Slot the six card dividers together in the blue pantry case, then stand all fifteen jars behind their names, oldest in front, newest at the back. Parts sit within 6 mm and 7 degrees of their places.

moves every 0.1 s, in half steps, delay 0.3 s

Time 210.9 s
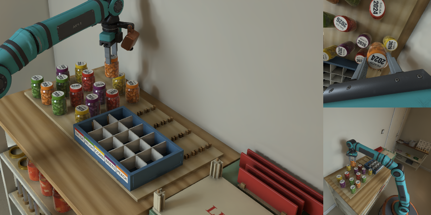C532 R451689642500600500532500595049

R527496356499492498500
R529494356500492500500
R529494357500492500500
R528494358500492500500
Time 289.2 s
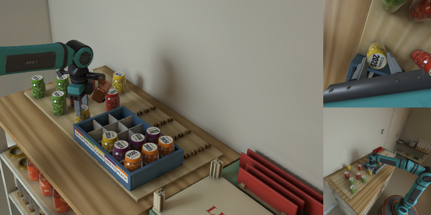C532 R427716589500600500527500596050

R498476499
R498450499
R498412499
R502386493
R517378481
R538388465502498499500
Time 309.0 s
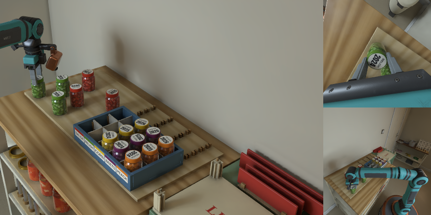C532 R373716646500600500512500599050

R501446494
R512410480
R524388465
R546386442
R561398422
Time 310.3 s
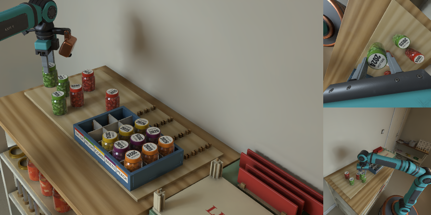C532 R395689619500600500512500599049

R593498382
R595496380
R595498380
R595498382
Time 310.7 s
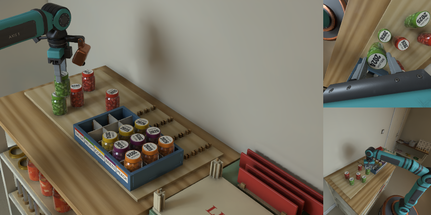C532 R410688601500600500512500599049

R593498382
R593496382
R593496380
R591498385
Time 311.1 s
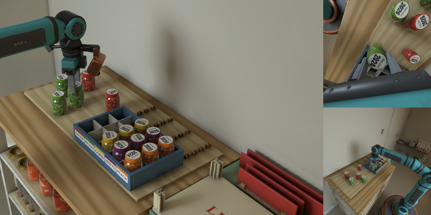C532 R426688582500600500512500599049

R579498400
R563498420
R538498449
hold
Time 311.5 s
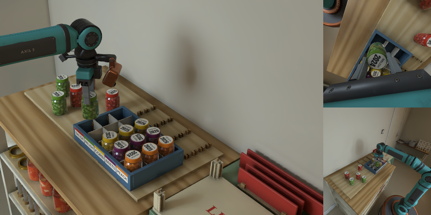C532 R441688563500600500512500599049

hold
hold
hold
hold
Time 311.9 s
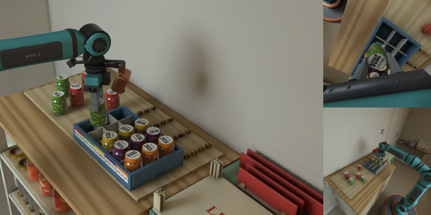C532 R447688555500600500512500599050

hold
hold
R498496500
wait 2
R498516500
R498538498
R498564498
R498578498
R500582498
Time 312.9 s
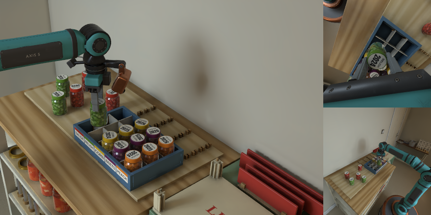C532 R447689555500600500512500599049

R500580498
R498568498
R498554498
R498536498
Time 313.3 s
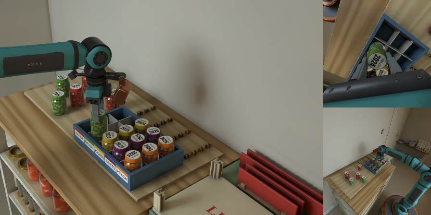C532 R447701555500600500512500599049

R498526498500500500519
hold
hold
hold
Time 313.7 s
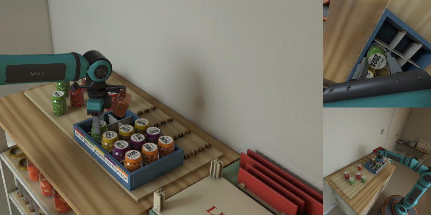C532 R447711555500600500512500599049

hold
hold
R498478500
R498452502
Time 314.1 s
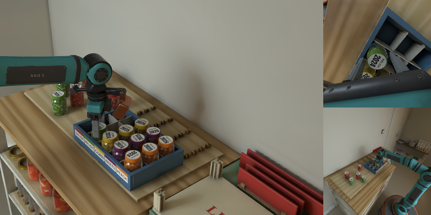C532 R447713555500600500512500599068

R491418511
R485398526
R468404554
R455426582
R444456603
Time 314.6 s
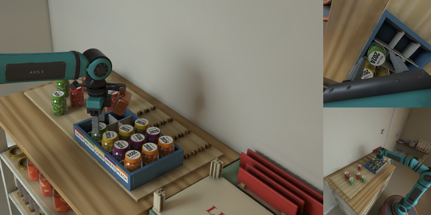C532 R447707556500600500512500599068

R439478614
R435490618
R434496621
R434498621
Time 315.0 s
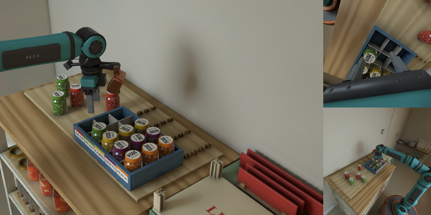C532 R441694567500600500512500599068

R434498621
R433498620
R434500621
R433498620
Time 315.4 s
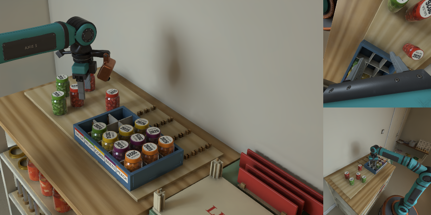C532 R431693587500600499512501599068

R434500621
R436502620
R435506618
R435516618
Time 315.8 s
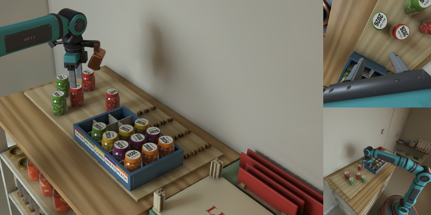C532 R420693606501600499512501599068

R435526616
R439538612
R442548605
R452550586
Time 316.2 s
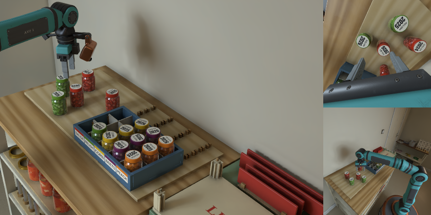C532 R411694624501600499512501599068

R463546565
R478530537
R488514518
hold
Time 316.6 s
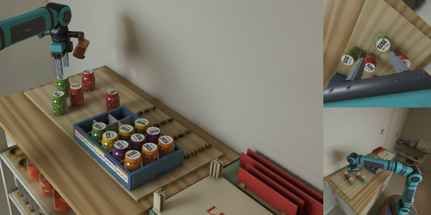C532 R401702644500600499512501599068

hold
hold
hold
hold
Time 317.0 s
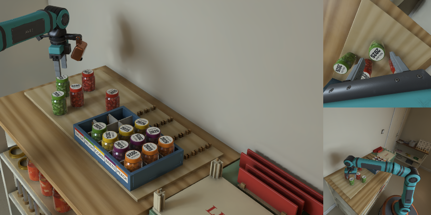C532 R398706649500600500512500599068

hold
R500496496
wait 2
R500510496
R500526496
R500542496
R498548496
R498540496
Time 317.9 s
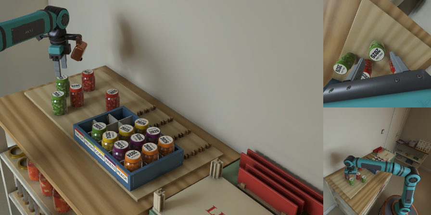C532 R398706649500600500512500599068

R498528496
R500514498
hold
hold
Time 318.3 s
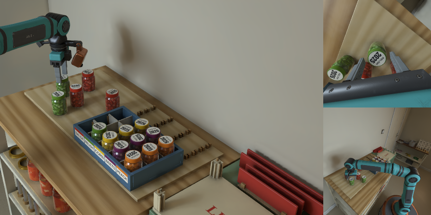C532 R398714649500600500512500599068

R500498498500500500460
R498498498500500500460
R498496498500500500460
hold
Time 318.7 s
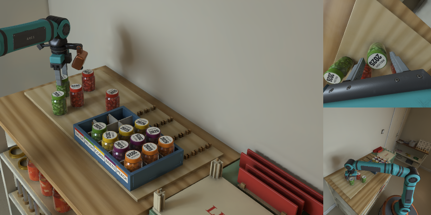C532 R398716649500600500512500599068

R500496496
R500498496502500500460
R500498498502500500490
R500498498500500500490
R500498498500500500490
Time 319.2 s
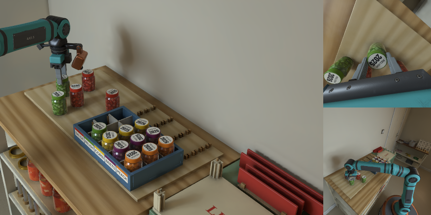C532 R398716649500600500512500599049

hold
hold
hold
hold
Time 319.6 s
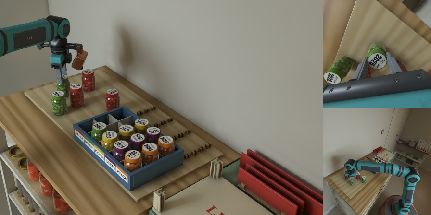C532 R398716649500600500512500599049

R500476498
R500450496
R503412492
R508386483
R522380465
R538388445
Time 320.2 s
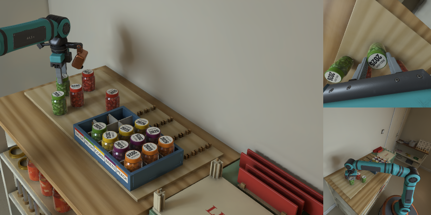C532 R398714649500600500512500599049

R555412421
R567438406
R576464394
R578478390
